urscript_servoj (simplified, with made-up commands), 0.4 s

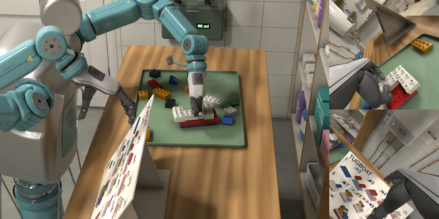R joints 52 124 5 114 123 -80 22, 369 -392 321, 0 0 -100, 100 0 0, 96, tips 15 -12 123, 21 106 124, 4 106 125. L joints 123 29 -113 90 125 -43 -32, 560 48 49, 0 0 -100, -21 98 0, 8, tips 17 -31 107, 18 -62 108, 7 -45 63. Torso joints 171. Base. Camera 620 -1457 1036, -9 84 -54, 100 10 -1
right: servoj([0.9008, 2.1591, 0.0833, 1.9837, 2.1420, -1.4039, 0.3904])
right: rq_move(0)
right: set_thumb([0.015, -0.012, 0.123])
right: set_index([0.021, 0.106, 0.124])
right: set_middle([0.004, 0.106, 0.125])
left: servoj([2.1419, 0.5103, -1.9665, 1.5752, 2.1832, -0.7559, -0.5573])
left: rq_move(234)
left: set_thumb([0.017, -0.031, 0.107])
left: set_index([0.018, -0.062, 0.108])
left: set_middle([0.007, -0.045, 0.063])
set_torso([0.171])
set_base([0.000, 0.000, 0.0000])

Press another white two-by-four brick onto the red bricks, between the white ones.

right: servoj([0.8962, 2.1597, 0.0852, 1.9822, 2.1421, -1.4024, 0.3902])
left: servoj([2.1189, 0.5168, -1.9635, 1.5748, 2.1775, -0.7471, -0.5728])
left: rq_move(255)
left: set_thumb([0.018, -0.036, 0.104])
left: set_index([0.019, -0.055, 0.105])
